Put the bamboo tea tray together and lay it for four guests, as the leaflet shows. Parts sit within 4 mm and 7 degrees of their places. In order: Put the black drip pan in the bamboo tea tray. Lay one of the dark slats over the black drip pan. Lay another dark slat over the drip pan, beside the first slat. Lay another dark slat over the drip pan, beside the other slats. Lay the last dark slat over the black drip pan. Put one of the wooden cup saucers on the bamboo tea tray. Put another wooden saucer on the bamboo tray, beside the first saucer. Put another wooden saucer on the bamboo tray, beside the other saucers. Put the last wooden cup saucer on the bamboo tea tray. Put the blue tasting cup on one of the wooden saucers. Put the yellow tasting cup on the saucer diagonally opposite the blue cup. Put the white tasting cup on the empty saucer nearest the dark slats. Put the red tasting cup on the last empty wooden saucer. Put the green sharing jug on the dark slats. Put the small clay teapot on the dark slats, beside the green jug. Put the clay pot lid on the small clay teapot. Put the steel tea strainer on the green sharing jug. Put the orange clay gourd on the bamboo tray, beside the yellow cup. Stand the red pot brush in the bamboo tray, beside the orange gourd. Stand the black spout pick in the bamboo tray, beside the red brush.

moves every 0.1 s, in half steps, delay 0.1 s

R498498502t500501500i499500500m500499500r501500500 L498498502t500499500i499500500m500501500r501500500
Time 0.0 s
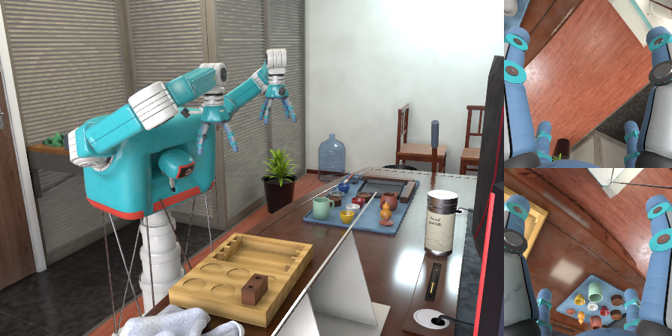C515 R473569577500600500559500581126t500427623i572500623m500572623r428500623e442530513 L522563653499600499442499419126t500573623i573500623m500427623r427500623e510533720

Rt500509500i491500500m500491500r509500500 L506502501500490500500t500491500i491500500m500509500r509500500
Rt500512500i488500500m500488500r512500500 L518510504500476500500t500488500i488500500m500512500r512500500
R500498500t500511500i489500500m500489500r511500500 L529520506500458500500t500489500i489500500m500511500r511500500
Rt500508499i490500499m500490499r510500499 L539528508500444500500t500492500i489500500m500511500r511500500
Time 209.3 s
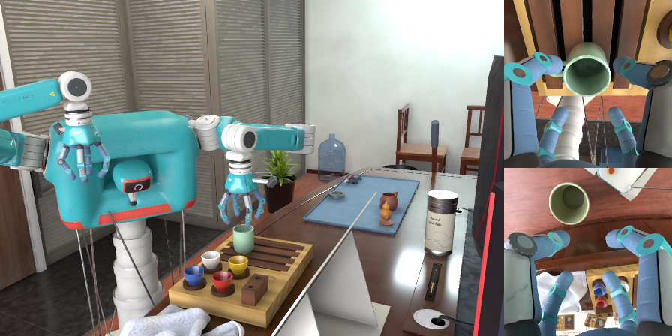C515 R397569508500600500598500519051t500468623i532500623m500532623r468500623e334534478 L491607521500600500535500406067t500540623i540500623m500460623r460500623e535566576

B496499458
R498498502 L498496500 B495498449
B494496440
R498498500 L498498500 B494495432
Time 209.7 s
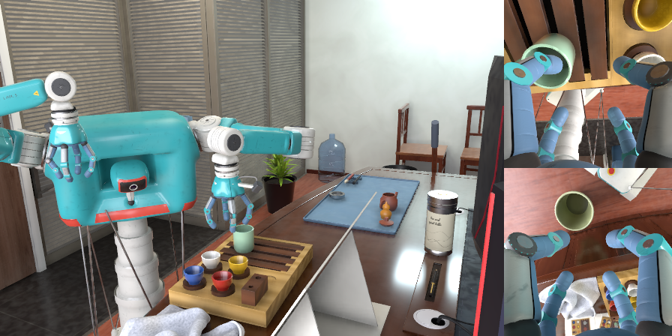C515 R386569511500600500600500505051t500468623i532500623m500532623r468500623e319534490 L481606511500600500521500402067t500540623i540500623m500460623r460500623e532566559

L498498500 B493493424
B493490421
B493488417
L498498500 B493486417
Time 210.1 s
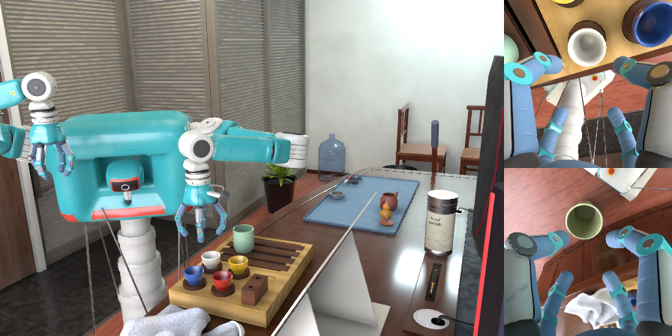C515 R370569518500600500599500484051t500468623i532500623m500532623r468500623e300534512 L463606497500600500500500400067t500540623i540500623m500460623r460500623e523566534

B492483420
B492481426
B493478433
B494476441
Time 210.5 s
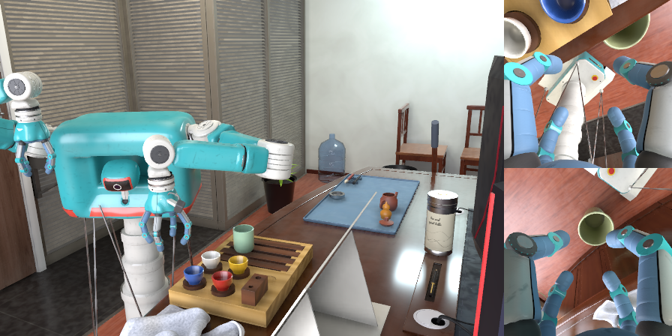C515 R358569526500600500594500466051t500468623i532500623m500532623r468500623e290534529 L446606489500600500483500402067t500540623i540500623m500460623r460500623e513566517

B495474454
L502498500 B495471469
B495470485
L504498503 B493469494
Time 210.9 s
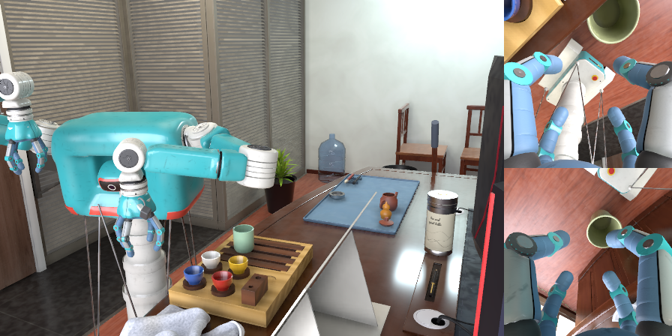C515 R351569530500600500590500455051t500468623i532500623m500532623r468500623e283535545 L434606484500600500471500404067t500540623i540500623m500460623r460500623e502566501

R501496504 B485468497
B473469492
B460472480
B450473477
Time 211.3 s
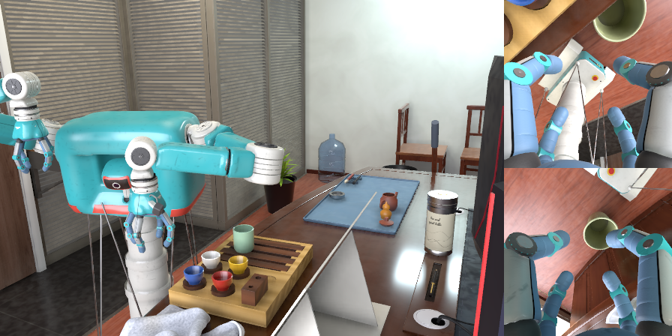C515 R355569538500600500591500459051t500468623i532500623m500532623r468500623e286534551 L439607495500600500474500403067t500540623i540500623m500460623r460500623e507566515

B442474476
B436475476
B433477475
B434478475
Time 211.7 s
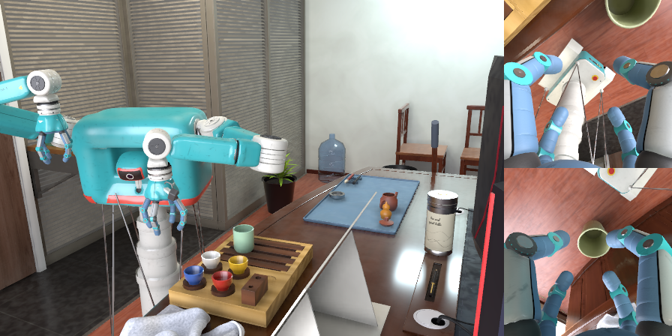C515 R359569560500600500591500459051t500468623i532500623m500532623r468500623e289534569 L443606516500600500474500403067t500540623i540500623m500460623r460500623e510566533

B438479475
B444480475
B453480475
B464481475
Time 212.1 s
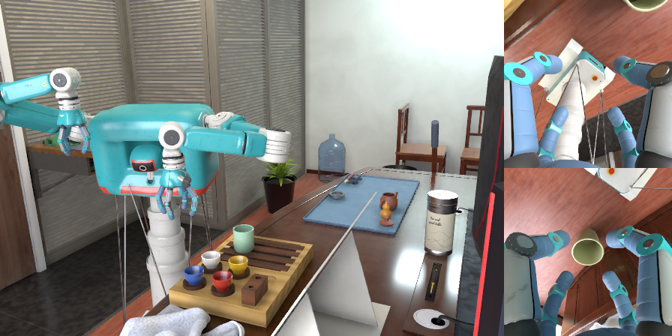C515 R363569585500600500591500459051t500468623i532500623m500532623r468500623e294534597 L448606542500600500474499403067t500540623i540500623m500460623r460500623e515566561

B477481475
hold
hold
hold
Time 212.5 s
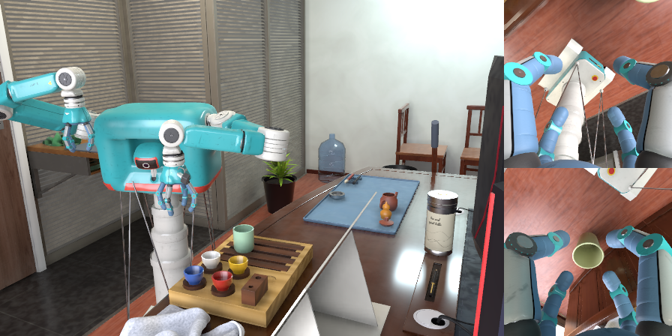C515 R361569591500600500589500455051t500468623i532500623m500532623r468500623e293534606 L444606544500600500470500404067t500540623i540500623m500460623r460500623e513566561

hold
R503496505
L500496502
hold
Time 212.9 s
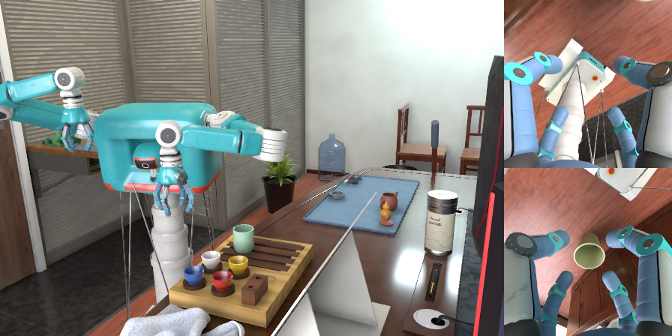C515 R361569591500600500589500455051t500468623i532500623m500532623r468500623e293534607 L444606544500600500470500405067t500540623i540500623m500460623r460500623e512566561

hold
hold
hold
L513498496500496500500t500502500i502500500m500498500r498500500 B500500500
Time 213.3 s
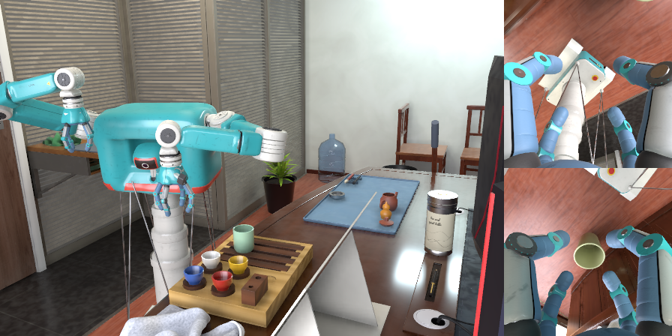C515 R361569591500600500589500455051t500468623i532500623m500532623r468500623e293535606 L444606544500600500470500405067t500540623i540500623m500460623r460500623e512566561

L529498489500490500500
L551500478500482500500
L572496478500476500500
L589496475500472500500
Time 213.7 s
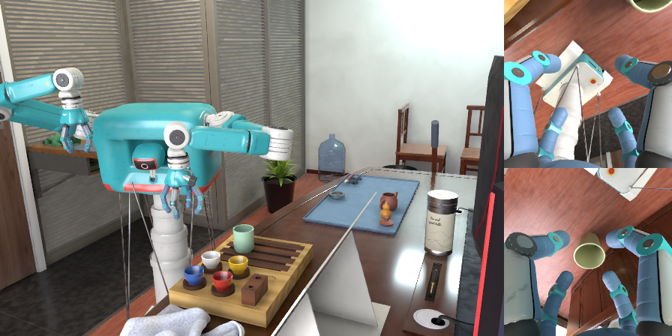C515 R361569591500600500589500455051t500468623i532500623m500532623r468500623e293534606 L454606540500600500482500402071t500542623i542500623m500458623r458500623e520565565

L598500469500470500500
L603498474500468500500
L606496482500470500500
L606498489500470500500
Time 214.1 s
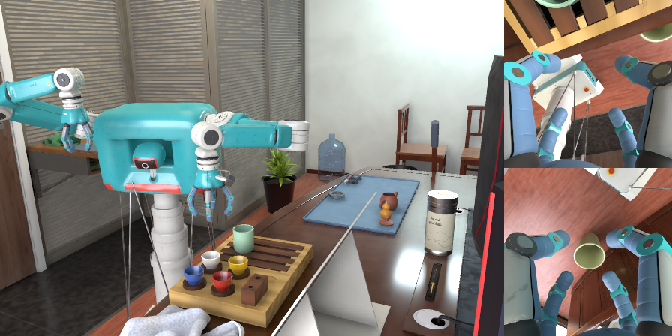C515 R361569591500600500589500455051t500468623i532500623m500532623r468500623e293535607 L476606534500600500506500400071t500542623i542500623m500458623r458500623e534562577

L606500491500470500500
L607500497500470500500
L607498503498472500500
L607496507500472498500
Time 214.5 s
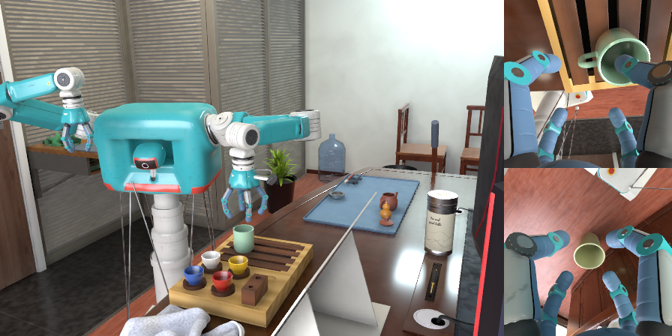C515 R361569591500600500589500455051t500468623i532500623m500532623r468500623e293535607 L500607533499600500528500404071t500542623i542500623m500458623r458500623e543556591

L606498511500472498500
L605502517500474500500
L604502523500474500500
L603502527500472500500
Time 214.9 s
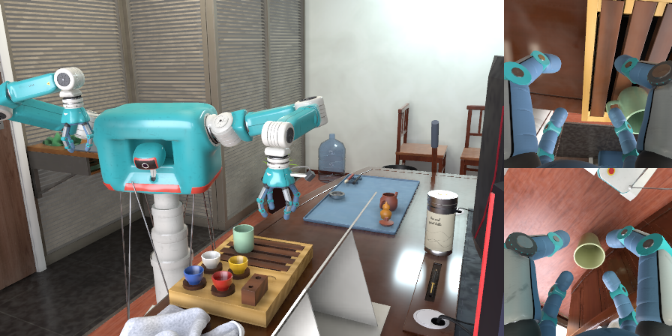C515 R361569591500600500589500455051t500468623i532500623m500532623r468500623e293535607 L523607536500600500547500412071t500542623i542500623m500458623r458500623e548548603

L602504529500474500500
L601506535500474498500
L600506541500474498500
L597506544500474500500
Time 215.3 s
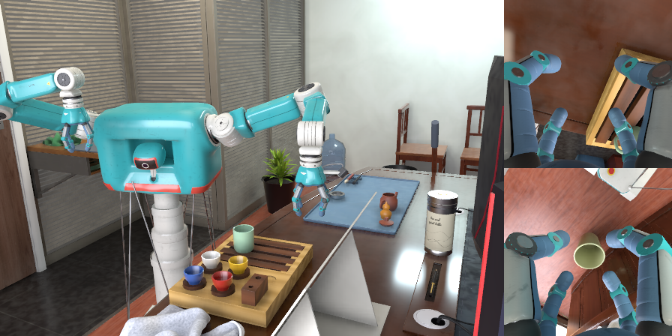C515 R361569591500600500589500455051t500468623i532500623m500532623r468500623e293535607 L545609543500600500564500423071t500542623i542500623m500458623r458500623e548539613

L594506548500474500500
L592506551500474500500
L591506555500474500500e499486526
L588506559500476498500
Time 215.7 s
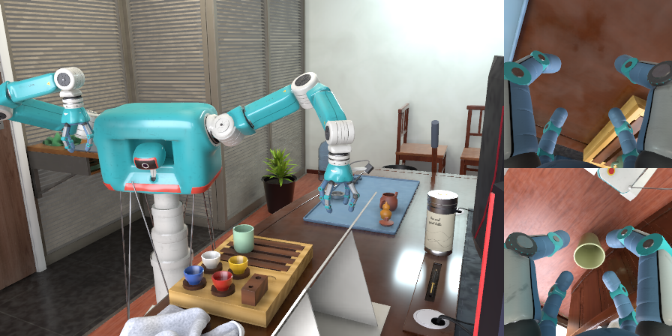C515 R361569591500600500589500455051t500468623i532500623m500532623r468500623e293535607 L565611554500600500578500437071t500542623i542500623m500458623r458500623e547534620

L585506562500476500500
L584504568500474500500
L580504569500476498500
L577506573500476498500
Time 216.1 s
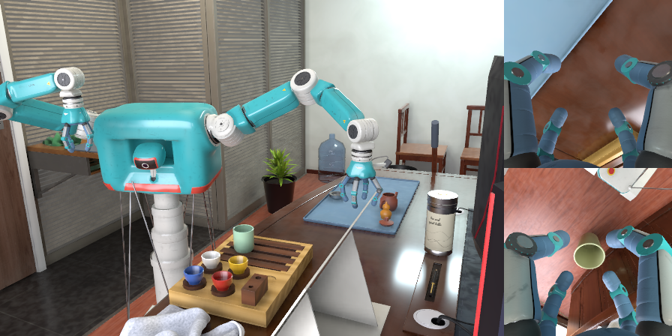C515 R361569591500600500589500455051t500468623i532500623m500532623r468500623e293535607 L584612568500600500588500453071t500542623i542500623m500458623r458500623e547531623

L573506574500476500500
L570506579500476500500
L567506583500474500500
L565504584502474500500
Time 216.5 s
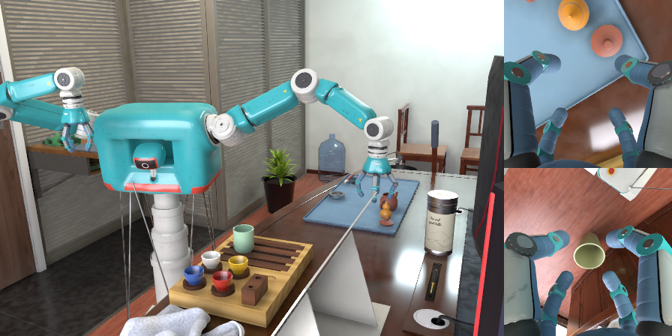C515 R361569591500600500589500455051t500468623i532500623m500532623r468500623e293535607 L600614585500600499596500471071t500542623i542500623m500458623r458500623e547532625

L560504586502476500500
L556506589500476498500
L550506588500476498500
L542508576500480500500
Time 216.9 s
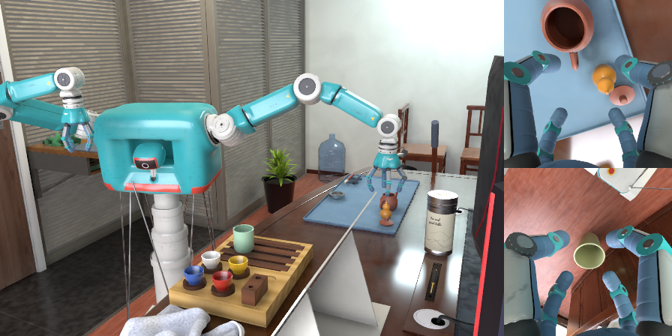C515 R361569591500600500589500455051t500468623i532500623m500532623r468500623e293535607 L612616604500600500599500489071t500542623i542500623m500458623r458500623e549535625

L531514559500484500500
L518516534
L507514514
hold
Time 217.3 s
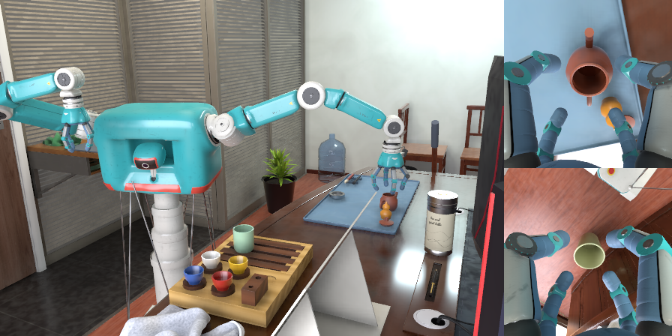C515 R361569591500600500589500455051t500468623i532500623m500532623r468500623e293535607 L617619613500600500600500497071t500542623i542500623m500458623r458500623e550539623

hold
L500498500
hold
hold
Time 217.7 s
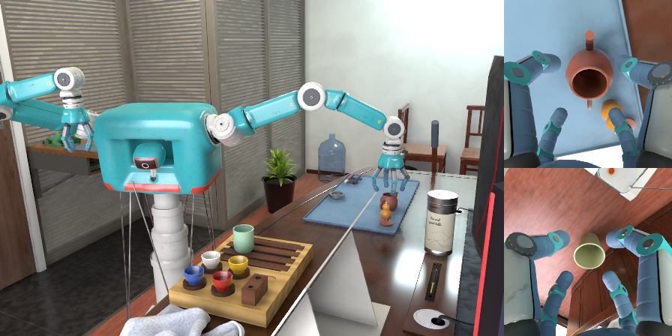C515 R361569591500600500589500455051t500468623i532500623m500532623r468500623e293535607 L617619613500600500600500496071t500542623i542500623m500458623r458500623e550540623

hold
L500500502
hold
hold
